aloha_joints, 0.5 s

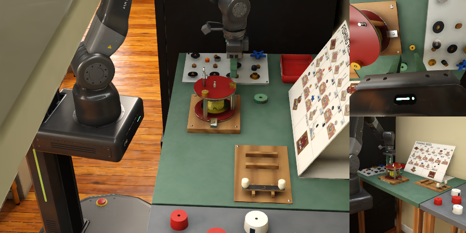R joints -35 31 96 0 53 24, 458 197 88, 0 -1 -100, -20 98 -1, 35. Torso joints 464. Base. Camera 729 -1367 1041, -24 78 -58, 96 26 -4
[-0.610, 0.550, 1.670, -0.008, 0.923, 0.412, 0.31, 0.464, 0.000, 0.000, 0.000]

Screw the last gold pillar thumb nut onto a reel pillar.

[-0.644, 0.663, 1.693, -0.008, 0.790, -0.039, 0.31, 0.464, 0.000, 0.000, 0.000]
